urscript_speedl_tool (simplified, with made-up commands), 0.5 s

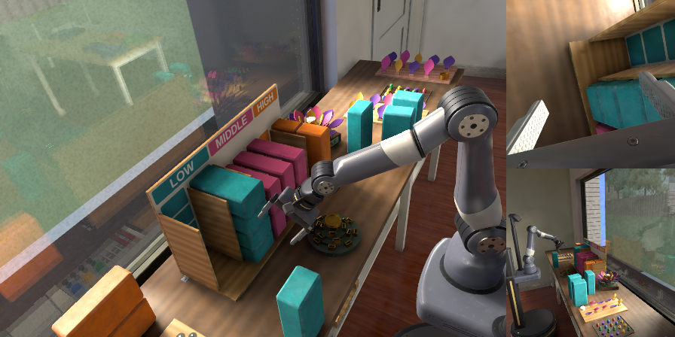R -52 792 765, -62 78 8, -69 -59 42, 107. Base. Camera 1094, -9 60 80, 99 16 0

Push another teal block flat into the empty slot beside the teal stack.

speedl(in_tool([0.121, -0.085, -0.015, 0.63, -0.24, 0.11]), a=5)
rq_move(8)
set_base([0.000, 0.000, 0.000])
